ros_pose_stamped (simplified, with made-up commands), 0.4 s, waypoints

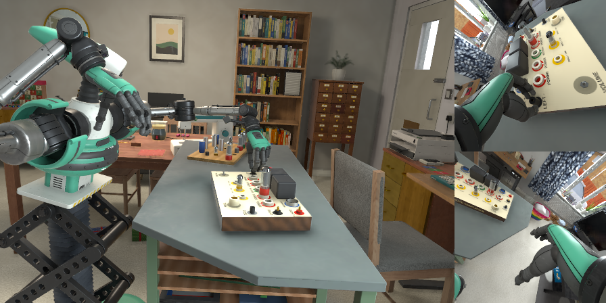R 341 -326 289, 1 0 -100, 100 0 1, 96, tips 15 -12 123, 21 106 124, 4 106 125, -13 107 122, -28 104 102. L 620 184 75, -1 0 -100, -56 83 1, 22, tips 15 -28 124, 24 -65 126, 6 -65 125, -10 -41 64, -22 -39 56. Base. Camera 684 -1038 433, -13 96 -24, 99 15 5
right_pose: {position: {x: 0.3411, y: -0.3264, z: 0.2894}, orientation: {x: 0.707, y: 0.707, z: 0.001, w: 0.003}}
right_gripper: {position: 0.0960}
right_thumb: {thumb_x: 0.0149, thumb_y: -0.0120, thumb_z: 0.1231}
right_index: {index_x: 0.0211, index_y: 0.1056, index_z: 0.1242}
right_middle: {middle_x: 0.0039, middle_y: 0.1063, middle_z: 0.1253}
right_ring: {ring_x: -0.0125, ring_y: 0.1067, ring_z: 0.1216}
right_little: {little_x: -0.0282, little_y: 0.1044, little_z: 0.1022}
left_pose: {position: {x: 0.6202, y: 0.1842, z: 0.0750}, orientation: {x: 0.295, y: -0.956, z: -0.002, w: 0.006}}
left_gripper: {position: 0.0224}
left_thumb: {thumb_x: 0.0153, thumb_y: -0.0276, thumb_z: 0.1243}
left_index: {index_x: 0.0238, index_y: -0.0654, index_z: 0.1258}
left_middle: {middle_x: 0.0057, middle_y: -0.0646, middle_z: 0.1250}
left_ring: {ring_x: -0.0102, ring_y: -0.0406, ring_z: 0.0636}
left_little: {little_x: -0.0216, little_y: -0.0389, little_z: 0.0562}
base: {forward: 0.0000, left: 0.0000, turn_left: 0.000}

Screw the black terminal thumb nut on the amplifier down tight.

right_pose: {position: {x: 0.3416, y: -0.3275, z: 0.2890}, orientation: {x: 0.707, y: 0.707, z: 0.002, w: 0.003}}
left_pose: {position: {x: 0.6190, y: 0.1833, z: 0.0742}, orientation: {x: 0.640, y: -0.769, z: -0.001, w: 0.006}}
left_gripper: {position: 0.0220}
left_thumb: {thumb_x: 0.0152, thumb_y: -0.0281, thumb_z: 0.1243}
left_index: {index_x: 0.0238, index_y: -0.0655, index_z: 0.1257}
left_middle: {middle_x: 0.0057, middle_y: -0.0647, middle_z: 0.1249}
left_ring: {ring_x: -0.0103, ring_y: -0.0401, ring_z: 0.0661}
left_little: {little_x: -0.0214, little_y: -0.0388, little_z: 0.0598}
